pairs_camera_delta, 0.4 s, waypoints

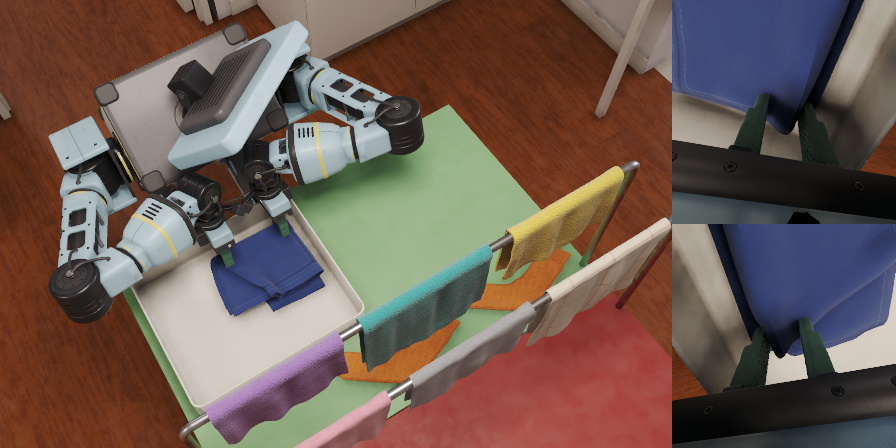R -252 74 1739, 15 67 73, 50 58 -64, 30. L -128 5 1770, 18 66 73, -49 -58 65, 30. Base. Camera 2372, -4 -49 -87

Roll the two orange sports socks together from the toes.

R: position x=+0 y=-1 z=-1 rotation rx=+0.0 ry=+0.0 rz=+0.1 | L: position x=+0 y=-1 z=-1 | base forward=+0 left=+0 turn_left=+0.0
